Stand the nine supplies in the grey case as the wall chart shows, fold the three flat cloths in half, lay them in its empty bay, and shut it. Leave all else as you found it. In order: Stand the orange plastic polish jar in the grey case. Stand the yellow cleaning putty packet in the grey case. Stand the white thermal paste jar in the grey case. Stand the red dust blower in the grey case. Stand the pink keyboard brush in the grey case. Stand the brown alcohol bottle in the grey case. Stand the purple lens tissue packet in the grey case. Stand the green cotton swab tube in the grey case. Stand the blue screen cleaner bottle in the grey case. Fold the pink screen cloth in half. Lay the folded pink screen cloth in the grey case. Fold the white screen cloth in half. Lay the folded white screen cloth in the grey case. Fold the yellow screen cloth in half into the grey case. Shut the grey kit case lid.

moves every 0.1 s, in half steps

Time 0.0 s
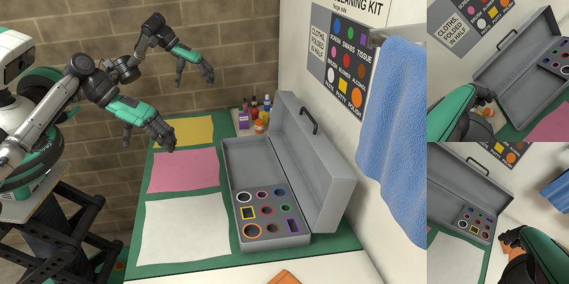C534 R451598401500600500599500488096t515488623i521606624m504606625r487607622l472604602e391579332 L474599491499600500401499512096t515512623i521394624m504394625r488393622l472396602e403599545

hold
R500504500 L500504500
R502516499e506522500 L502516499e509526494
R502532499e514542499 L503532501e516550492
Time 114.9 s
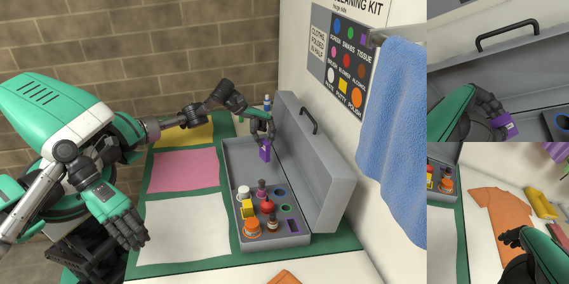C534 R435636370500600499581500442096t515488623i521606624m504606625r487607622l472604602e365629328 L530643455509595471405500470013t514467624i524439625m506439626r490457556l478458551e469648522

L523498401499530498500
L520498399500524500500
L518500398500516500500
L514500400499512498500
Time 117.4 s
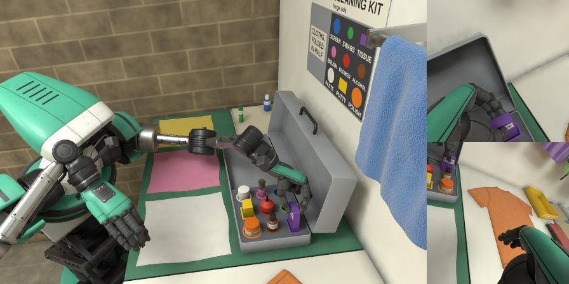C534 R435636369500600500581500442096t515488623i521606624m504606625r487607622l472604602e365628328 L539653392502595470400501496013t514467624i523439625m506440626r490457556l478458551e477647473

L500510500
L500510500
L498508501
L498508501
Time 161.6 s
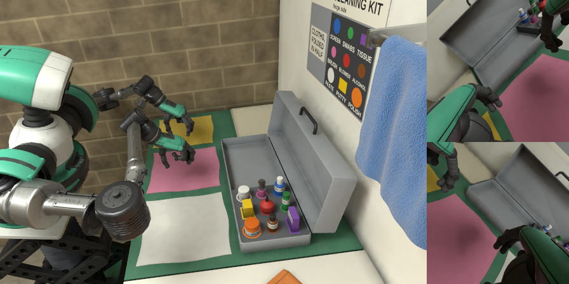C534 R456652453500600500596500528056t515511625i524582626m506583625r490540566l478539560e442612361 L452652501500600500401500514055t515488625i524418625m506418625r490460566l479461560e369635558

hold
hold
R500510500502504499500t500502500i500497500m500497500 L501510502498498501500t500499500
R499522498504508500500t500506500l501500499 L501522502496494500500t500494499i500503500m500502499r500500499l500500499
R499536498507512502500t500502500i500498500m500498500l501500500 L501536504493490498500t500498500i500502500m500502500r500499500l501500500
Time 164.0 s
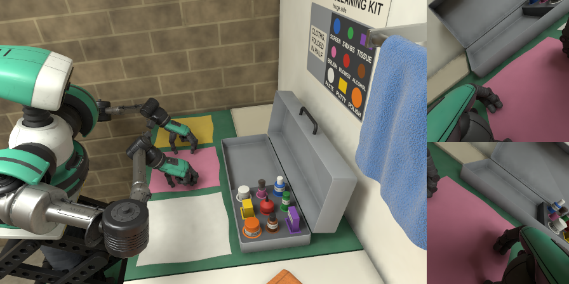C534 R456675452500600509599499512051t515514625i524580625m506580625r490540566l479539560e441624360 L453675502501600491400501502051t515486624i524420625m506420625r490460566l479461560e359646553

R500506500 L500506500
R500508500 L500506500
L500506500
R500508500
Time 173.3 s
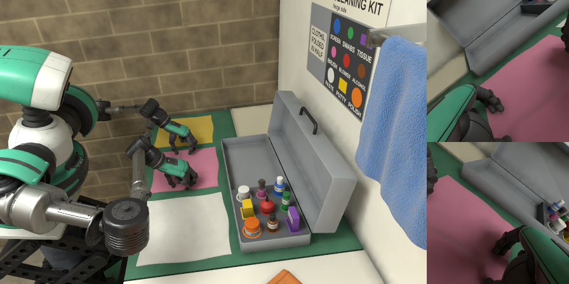C534 R455675452500600507599499512042t515518624i523571626m506579625r490540566l479539559e441624361 L453676502500600493400500503042t515482624i524429625m506421625r490460566l478461560e359646553

Rt500505500i500494500m500499500 Lt500496500i500505500
Ri500494500m500499500 Lt500496500i500505500m500501500
Rt500505500i500494500m500499500 L500508500t500495500i500505500
Rt500506500i500494500m500499500 Li500505500
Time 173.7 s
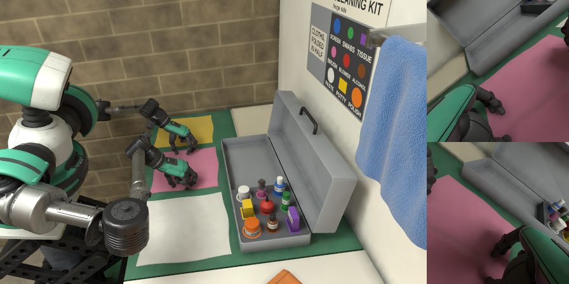C534 R455675452500600507599499512038t515519625i523564626m506580625r490540566l479539559e441624361 L453676502500600493400500503038t515481625i524436625m506421625r490460566l478461560e359646553

Ri500494500m500500501 Lt500494500i500505500m500501500
Rt500503499i500494499 Li500505500
Rt500502499i500494499 Lt500498500i500505500
Ri500495500 Li500505500m500501500
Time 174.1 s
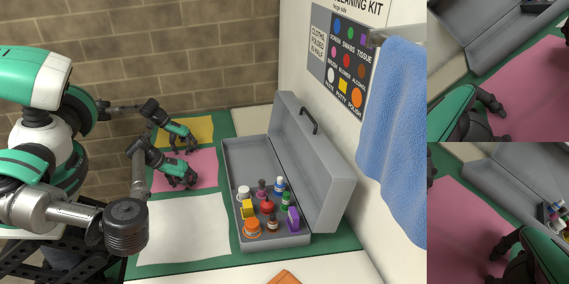C534 R455675452500600507599499512031t515522624i523556625m506580625r490540566l479539559e441624361 L453676502499600493400500503034t515481625i524442626m506420625r490460566l478461560e360646553

Li500505500
Ri500496500m500501500 Li500506500
Ri500495500 Li500506500
Ri500495499 L500506500i500506499
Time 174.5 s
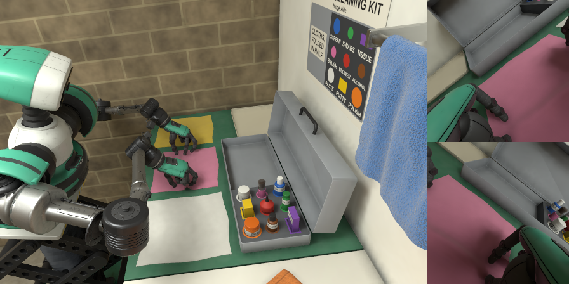C534 R455676452500600507599499512029t515522624i524551626m506580625r490540566l479539559e441624361 L453676502499600493400499503031t515481625i524449626m506421625r490460566l478461560e360646553

Ri500496499 Lt500495499i499503499
R500508500t501513498i498495498m500494500r500500499l500500499 L500508500t501483497i498506498m500507499r500500499l501500499
Rt502525494i497491496m500488498r500500497l501500497 Lt503471492i496510495m500513497r500500497l501500497
Rt503534488i496487493m500483496 Lt504465487i496514492m500518495
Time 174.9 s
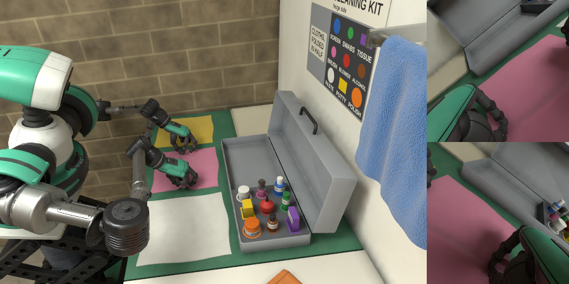C534 R456676452500600507599499512013t516533622i522544623m506578624r490540565l479539558e441624361 L453676502500600493400500503011t516466622i522456623m506424624r490460565l479461559e360646553

Ri497488494m499483496r500500497l501501497 Li496512494m499516496r500500497l501500497
R496506500t503520491i496486493m499488497r500500497 L497504499t503480491i497515493r500500497l501500497
Rm500493499r500500497l500500498 Lt504481492i496515493m500505500r500500497
R500500500500500500500t505517493i496486493m500494499r500500497l500500498 L500500500t502513506i501498501m501493505r500500505l500500504
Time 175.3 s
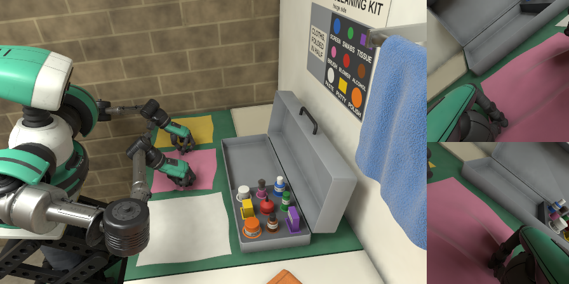C534 R455676452500600507599499512000t512545618i522544623m506563621r491540560l479540555e441624361 L453677502499600492400499503000t512452618i522457623m506440621r490460561l479461555e359646553

Rt506516493m500494499r500500497l500500498 Lt503511507m501497505
Rt506517493m500493499l500501498 Lt503507505m500498503
Rt506516493m500493498r499501498l500501498 Lt503500502m500500502l500500501
Lt502498501m500502502
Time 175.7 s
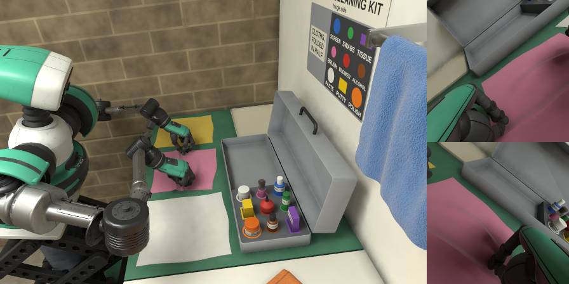C534 R455676452500600507599499512000t512547619i522542623m506561622r490540557l479541552e441624361 L453676502499600493400500503000t513460624i524453625m506440624r490460566l479461560e359646553

Rt503487506i502506503m500505504r500501501l500500501 Lt502499501i500499500m500504501
R500498500t504479506i502520503m500503504r500499506l500499506 L500500500500500500500t503509500i501488501m500498501
R500492500t505470505i502525502m500509503 L497494499t502516500i500482501m500491501
R501482497t503481502i501520501m500511503r500500504l500499503 L498484501502498499500t502518500i501481500m500486501
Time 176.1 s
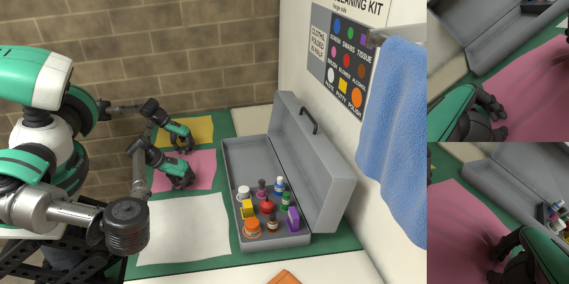C534 R455675452500600507599499512024t516525625i524561625m506568626r490540563l478540557e441623361 L453675502499600493400500502018t515470624i524440626m506435626r490460566l479461560e360646553

R500474496496502500500t500489500i500518500m500507501r500500502l500500502 L499474503504496499500t500511500i499487500m500489500
R501470491494504500500i499512499m500501499r500500502 L500468506506496500500t500503500m500497500
R500468489491504499500t499502500i499503500r500500502 L501466508508496499500
R500472489492502501500t499504500i500497500m500498499l501500501 L500472506508496499500i500499500
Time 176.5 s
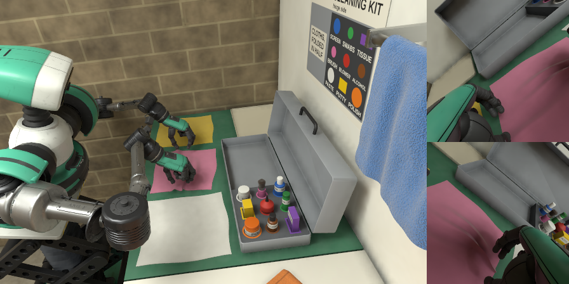C534 R456668450501600502600499510037t516520625i523574625m506571625r490540565l478540559e441620361 L453669503501600497400501499032t515477624i523430626m506429626r490460566l479461560e362643555

R500478494494502500500 L500478504506496500500
R500488496 L500486504
Rt500501500
L500500500501500502500
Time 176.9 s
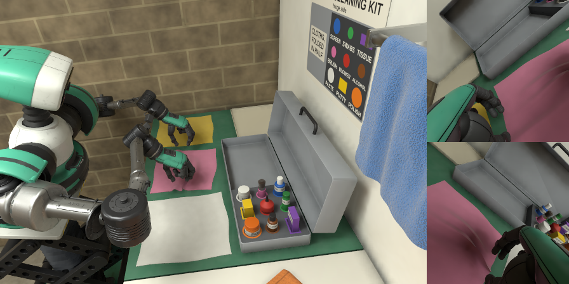C534 R456666449500600500600500509032t515523625i524571625m506570625r490540566l479540559e442618362 L453666504500600499400500498032t515476624i524430626m506430626r490460566l479461560e364642555

hold
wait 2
Lt500501501i500498501
Lt499509502i500488502m500494501r500500503l500501502
Lt499522501i499478501m499481501r499497528l502504514
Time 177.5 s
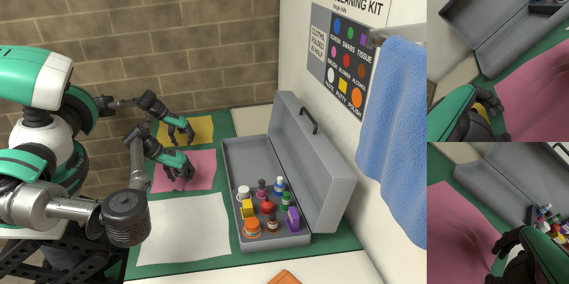C534 R456666449500600500600500509032t515523625i524571625m506570625r490540566l479540559e442618362 L453667504500600500400500498037t515479625i524426627m506428626r490460567l479461560e364642555

Lt500529499i498471498m499473501r496469552l499488540
Lt501526497i498480497m498478500r496445548l493455545
Li498488497m499482498r499439522l491435524
Lm499490498r501468503l494453502
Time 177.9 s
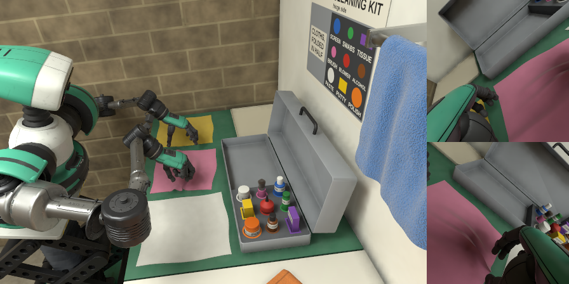C534 R456666449500600500600500509032t515523625i524571625m506570625r490540566l479540559e442618362 L453667504500600500400500498096t515510624i521397625m504399627r486409624l473420610e364642555

Lr501485498l499477493
Lr500494499l500491496
Rt500499500i500502501m500501500
Rt500491501i500511502m500507501r500500503l500499501
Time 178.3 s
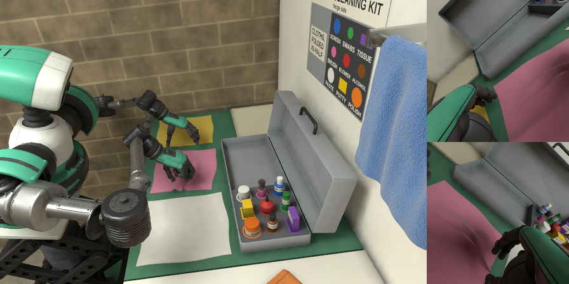C534 R456666449500600500600500509033t515523625i524571625m506570625r490540566l479540559e442618362 L453667504500600500400500498096t516512623i521394624m504394625r487394622l472397603e364642555

Rt500478501i499522502m499519502r499503528l502496515
Rt500471499i498529499m498524502r496530552l499511540 Ll500498499
Rt500475497i497520497m498525499r496555549l493545545
Rt500485497i498512497m499518498r499562523l492563525
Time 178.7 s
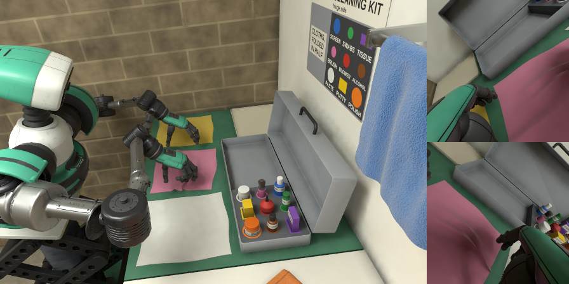C534 R456666449500600500600500509090t515494624i522601626m504596627r487568619l477553602e442618362 L453667504500600500400500498096t516513623i521394624m504394625r487394622l472396602e364642555

Rr501533503l494548503
Rr501516498l499522494
Rr500506499l500509495
Rl500505497
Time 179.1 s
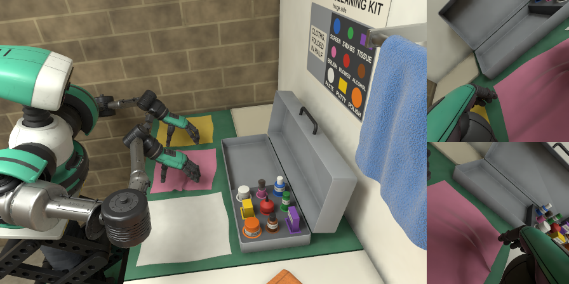C534 R456666449500600500600500509096t515488623i521605624m504606626r487606622l472601604e442618362 L453667504500600500400500498096t516513623i521394624m504394625r487394622l472395602e364642555

hold
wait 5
R503500501t500505502i500499501m500499500r500499500l500498501
R504504505498498501500t500512502i500493501m500494500r500493500l500494503
R507508506498496501500t500516501i500488501m500489500r500488500l500490505
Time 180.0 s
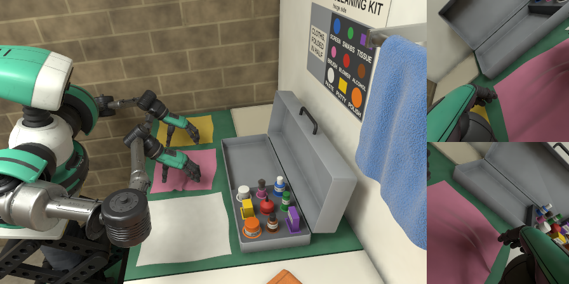C534 R456667450500600500600500509095t515493624i521602625m504604626r487604622l473598606e442618362 L453667504500600500400500498096t516513623i521394624m504394625r487394622l472395602e364642555

R509510507500496500500t500512500i500487500m500489500r500489500
R509512507500496500500t500508500i500489500m500489500r500488500l500496502
R507512508500494500500t500504500i500496500m500490500r500495500l500497501
R507512506i500497500m500495500r500495500
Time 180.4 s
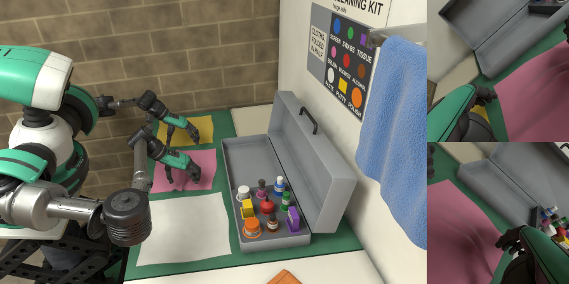C534 R458669451500600499599500513067t515507625i521587626m504589626r487589622l473589609e442619363 L453667504500600500400500498096t516513623i521394624m504394625r487394622l472395602e364642555

R504514505t500502500i500499500m500501500r500497500l500499500
R501516504t500508500i500496500m500500499
R501516502t500501500i500499500m500499500
R500514500t500506500i500496500m500495500
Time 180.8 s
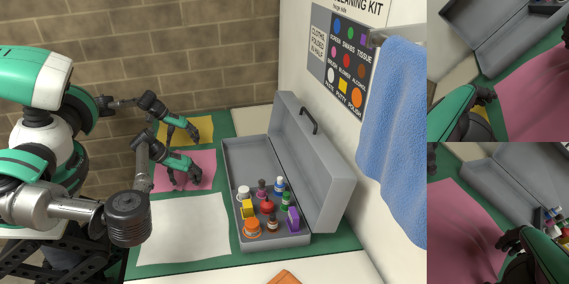C534 R459673452500600499599500514060t515512625i521585626m504588625r488587622l473585610e442620363 L453667504500600500400500498096t516513623i521394624m504394625r487394622l472395602e364642555

R500510500t500496500i500501500m500498500l499505499
hold
Rl499504499
Rl499503499
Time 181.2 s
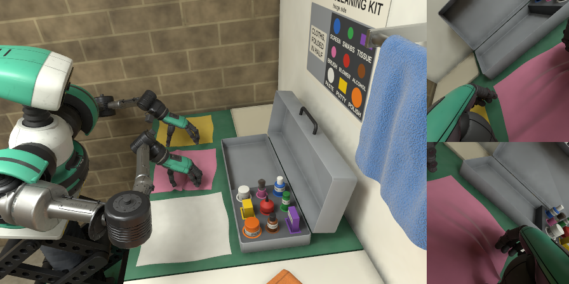C534 R459674452500600500599500514062t515508625i521585626m504585625r488587622l472589609e442621363 L453667504500600500400500498096t516513623i521394624m504394625r487394622l472395602e364642555

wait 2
R499500498
R499504498
R500506500
R500508500
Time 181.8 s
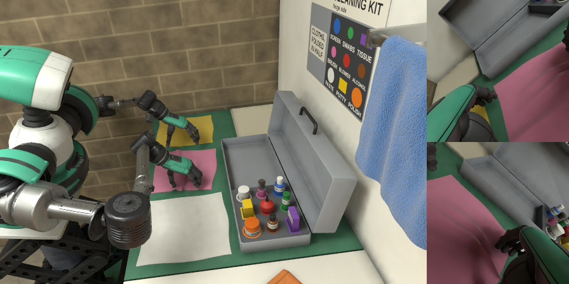C534 R459675452500600500599500514063t515508625i521585626m504585625r488587622l472588609e442621363 L453667504500600500400500498096t516513623i521394624m504394625r487394622l472395602e364642555

R498506501
R500506500
R500506500
R499508498
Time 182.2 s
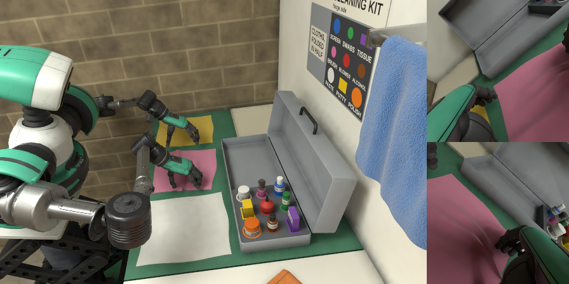C534 R459676452500600500599500514063t515508625i521585626m504585625r488587622l472588609e442622363 L453666504500600500400500498096t516513623i521394624m504394625r487394622l472395602e364642555

Rm500501501
hold
Ri501501500
hold
R500506500
Rm499502501
hold
Rt500500499
Ri499500500m500502501
